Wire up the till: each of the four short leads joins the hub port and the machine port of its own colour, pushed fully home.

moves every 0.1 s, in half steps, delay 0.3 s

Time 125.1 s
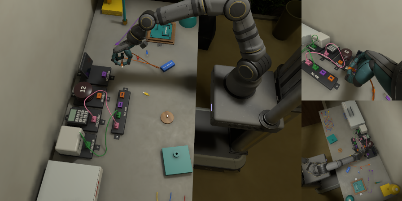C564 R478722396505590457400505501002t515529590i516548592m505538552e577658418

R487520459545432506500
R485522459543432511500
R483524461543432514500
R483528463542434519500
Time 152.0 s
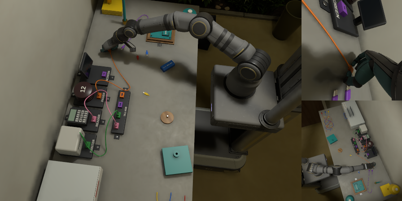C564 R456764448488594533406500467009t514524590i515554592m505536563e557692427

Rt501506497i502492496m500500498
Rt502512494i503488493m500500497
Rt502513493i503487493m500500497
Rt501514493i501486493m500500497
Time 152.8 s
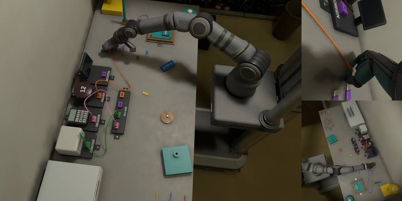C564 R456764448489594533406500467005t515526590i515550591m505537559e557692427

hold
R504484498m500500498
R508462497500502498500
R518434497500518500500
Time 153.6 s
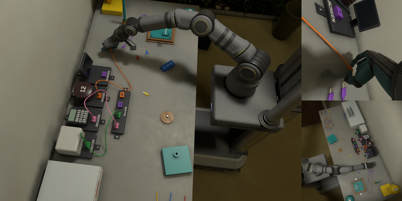C564 R458759448490594533404500471004t514527590i516550592m505537554e558688426

R607432459500576500500t501509496i501492496
R620446444500574500500t501510495i502490495
R625460434500572502500t501512494i502489494e559428369
R628476427500570502500t501513493i502488492e565442384
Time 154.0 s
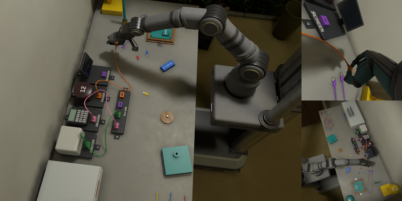C564 R469747445502594534400501505005t516526590i515550592m505538553e561670412

R628488421500566500500t501515492i502486491e566454400
R628500417500564500500e565464416
R627508415502562498500
R625518415502560498500
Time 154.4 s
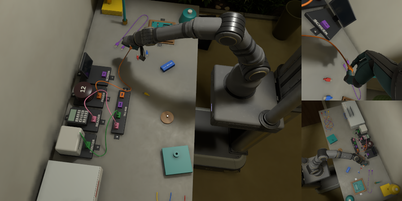C564 R488741434514594531409500541005t516526590i515550592m505538553e569657391

R625526415502560498500
R623536416502558498500
R621544416502560498500
R620552418502560496500
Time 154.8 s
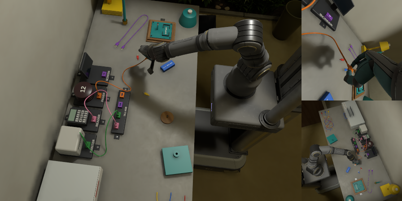C564 R508742421522594524427500568005t516526590i515550592m505538553e579652379

R616558422502560496500
R605562433500558496500
R590566444500554498500
R565570461500544498500
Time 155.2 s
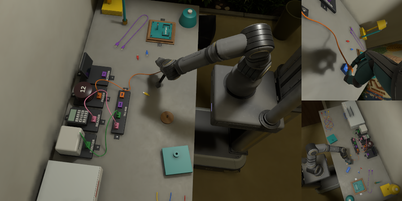C564 R526749408529594516452500588005t516526590i515550592m505538553e585650374

R542568474500532498500
R523550488
R510528495t500513493i502488493
Rt500509496i502492496
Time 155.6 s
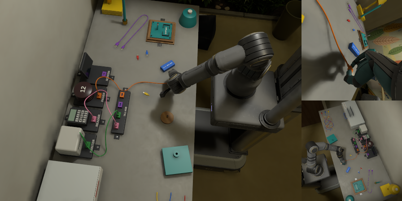C564 R539758400533594508475500597005t516526590i515550592m505538553e584653368

Rt500506497i500494497
hold
hold
hold
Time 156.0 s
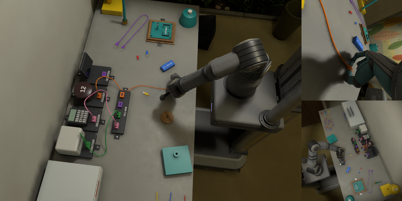C564 R542764398534594506483500599005t514527590i519550592m505538553e581657365

hold
hold
hold
R498498502
hold
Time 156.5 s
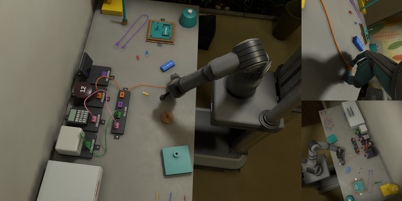C564 R542764398534594506483500599005t515526590i516550592m505538553e580657365

hold
Rt501503499i500497498
R498498502t500500501i500499500
Rt500499500i500501500
R498494502t500498500i500502500
R498474504t500498499i500503499
R494452504500498500500t499497500i500503500
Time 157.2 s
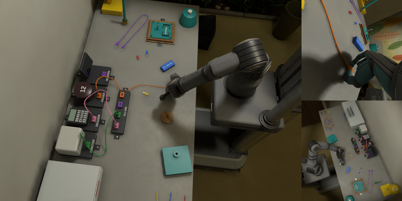C564 R542764398534594506483500599005t515526590i516550592m505538553e580657365

R479432510498486504500i500504500m500500501
R459422513497472510500t500499500i499503500m500499504
R433428516495458514500t500501500m500500505
R411438513495448518500m500500505
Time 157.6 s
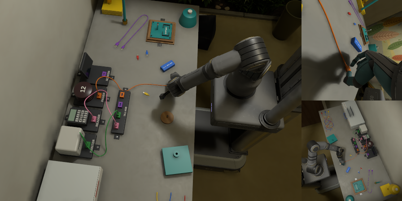C564 R541761398534594506483500599010t515523590i516553592m505538553e582655367

R388450509494442519500i499500500m500500505
R374454502490436521500m500499504
R369456493486432521500m500499503
R370458483484428521500
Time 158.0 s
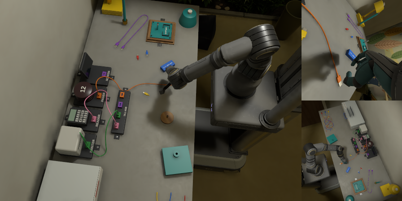C564 R535751400528596508469501595012t514523590i515556592m505537557e588649373

R377462470482424522500m500500501
R384466461480422520500
R396470452477422518500
R407472447475422516500
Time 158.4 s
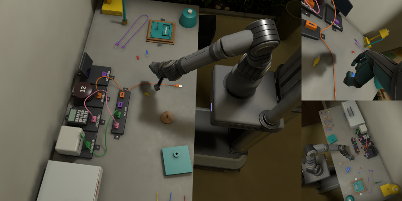C564 R513743399513599509435501576011t514523590i515556592m505536562e588648377

R421476442473424512500
R433480441471424510500
R447484440471424508500
R461488441468422507500
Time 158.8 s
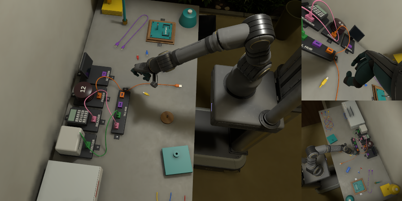C564 R496739392502600501410502544011t514523590i515556592m505536562e585648382

R477490442468422503500
R491490445468422501500
R508494449468422497500
R522498456467422495500
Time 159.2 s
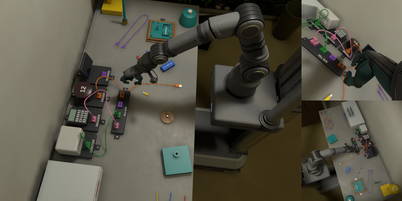C564 R487737383502599488400503505011t514523590i515556592m505536562e580650395

R537504467467422491500
R550510478469424487500
R561516491473424484500
R572520502476424480500
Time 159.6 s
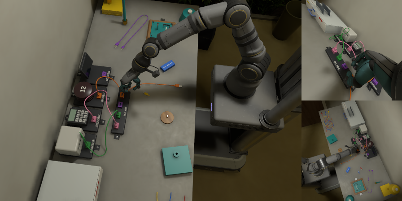C564 R488737374511596476407502464011t514523590i515556592m505536562e574656411

R580524516478422478500
R587528531482422475500
R599532554484424475500
R608536573488426475500
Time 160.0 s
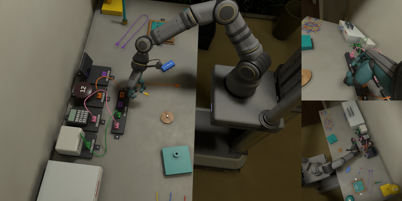C564 R497739372530591471429501430011t514523590i515556592m505536562e569665421

R610540589490428473500
R602542592494428472500
R583544583498430472500
R562544567500434474500
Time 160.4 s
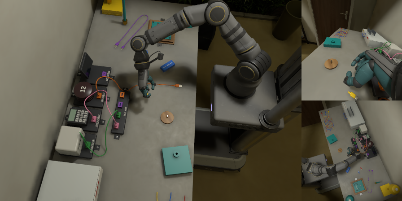C564 R512744378551584480463500407011t514523590i515556592m505536562e566673426

R540546545500446480500
R522548528501460484500
R511538515
R504522506502488496500
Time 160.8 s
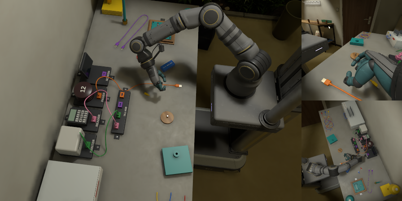C564 R526750392566575499499500400011t514523590i515556592m505536562e562680427

hold
R500502500502498500500
hold
hold
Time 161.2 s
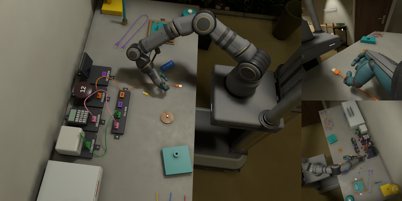C564 R529756396570571510515499401011t514523590i515556592m505536562e558687426

hold
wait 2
R520504504500508500500
R539510509500516500500
R553516514500524500500
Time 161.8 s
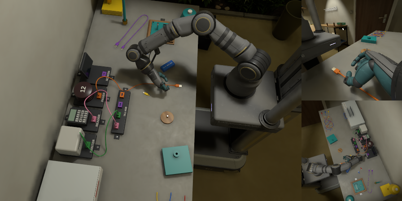C564 R529756396570571512517500401011t514523590i515556592m505536562e557687425

R555520515500530500500
R551526514500532500500
R543530511500530500500
R529530508
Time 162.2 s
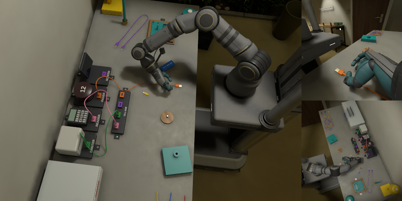C564 R534758397570571508511500401011t514523590i515556592m505536562e561684428

R514528505
R504522502
R500516502500502500500
R500510500
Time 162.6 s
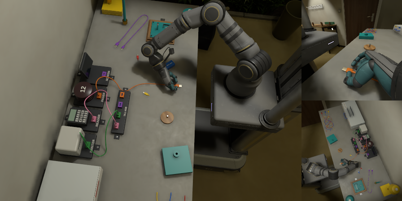C564 R541762398571571497495500400011t514523590i515556592m505536562e566681433

hold
hold
Rm500500501
hold
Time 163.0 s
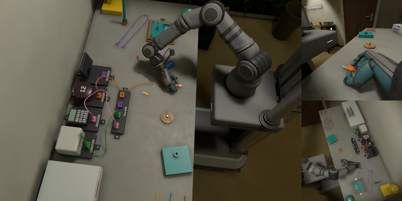C564 R541764398571571495493500400010t515523590i515556591m505536562e566683434

Rm499500502
Rt499500501i499500501
hold
Rm500501502
hold
Ri499501501
hold
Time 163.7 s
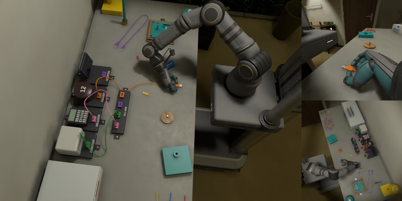C564 R541764398570571495493500400010t515523590i515555591m505536562e566683434

Rt499499501
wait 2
Rt498499501
Rm501500500
hold
Ri498501501
R500504502
R500500502
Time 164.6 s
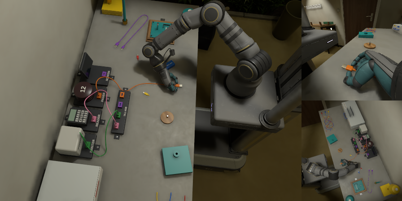C564 R541764398570571495493500400010t515523591i515555591m505537563e566683434

R502496502
R504496500500498500500
R506500500t499499500m499500500
R504504500i499500500
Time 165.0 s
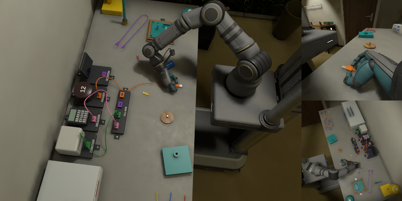C564 R541764398570571495493500400010t514523591i514556592m506537563e566682434

R502508500i500499499
hold
hold
hold
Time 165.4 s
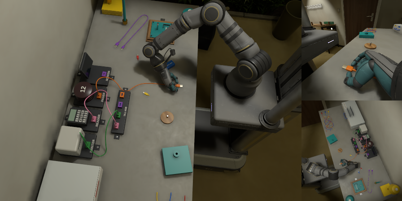C564 R542764398570571496494500400011t513523591i514556592m505537563e567682434

hold
hold
hold
hold
Rt500505500i500495500
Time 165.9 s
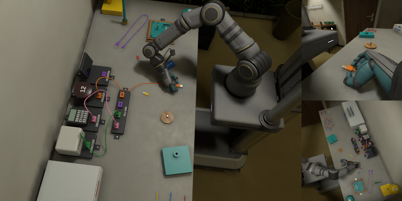C564 R542764398570571496494500400011t514523590i514556591m505537563e566682434

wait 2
Ri500499500
Rt500499500
Rt500504498i501494498m500500499
Rt501511495i503487494m500500497
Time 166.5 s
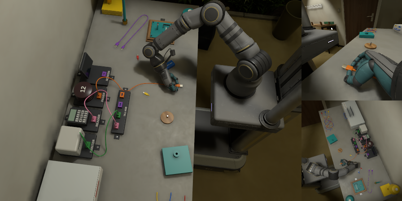C564 R542765398570571496494500400006t515526590i515553591m505536562e567682434

Rt502517491i504482490
Rm500500497
Rt501517491m500500497
Ri503483490
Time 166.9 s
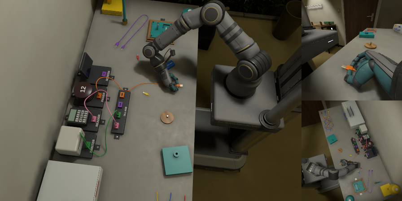C564 R542765398570571496494500400004t516527590i517551591m505537561e567682434

Rt501518490m500500497
hold
hold
Rt501518489m500500498
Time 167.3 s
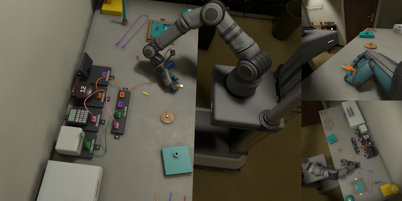C564 R542765398570571496494500400004t516527590i515551591m505537557e567682434

R500502502
R498482500
R494456500500500502500m500501498
R481416494502498520500t501516490
R467386489503498542500t500512493i502487493e561408483
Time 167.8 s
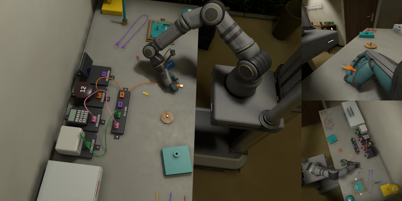C564 R542765398570571496494500400004t516527590i516551591m505537554e567682434

R444372481505496562500t500508496i501491496m500501499
R426374474506494572500
R403388468508492578500t501510495i501490494
R386404461511490579500t501512494i502488493
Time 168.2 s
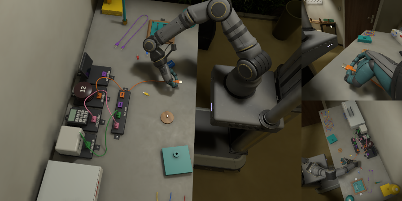C564 R538753397561579497495500400005t516527590i517550592m505538553e571675433

R370426459513490579500t501514493i503486492
R362444455513492581500t501515491i502485490
R356466456513492581500t502517490i504484489
R356484456515494581500t502518489i504483488
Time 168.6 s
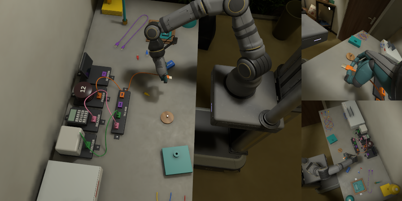C564 R522736392525597503498504400005t516527591i515550592m505538552e580662427

R360508459515496581500
R368530463517496581500
R383552469515498581500
R402568476514500577500
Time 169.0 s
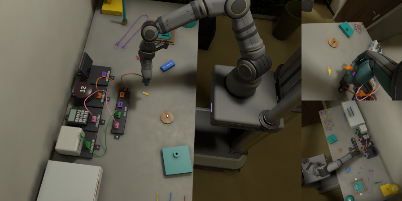C564 R499731386482598511499511401005t516527590i515550591m505538552e578659423

R424576484509500563500
R447576490508500548500
R470560496504500530500
R486538499
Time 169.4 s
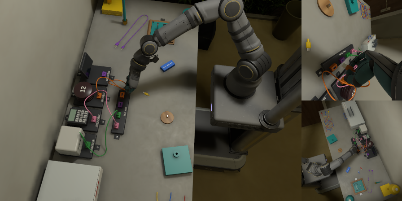C564 R482737381448584517495517402005t516527590i515550591m505538552e574662422

Rt501517491i504484490
Rt500512494i503487493
Rt500508496i502491495
hold
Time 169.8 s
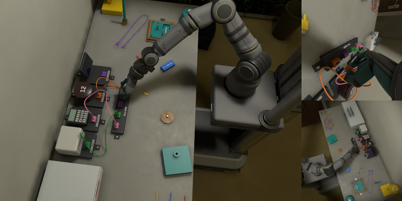C564 R474746380432571519492519402005t516527590i515550591m505538552e569667423

hold
hold
hold
R500506500504496496500
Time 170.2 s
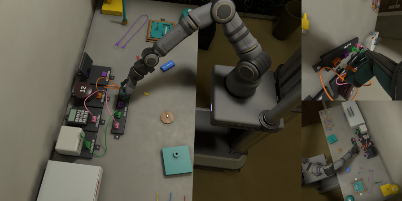C564 R474747380432570520491519402005t516527591i515550592m505538552e569668424

R498512500505492494500
R498518500509490491500
R498520500509488493500
R498516500508492495500
hold
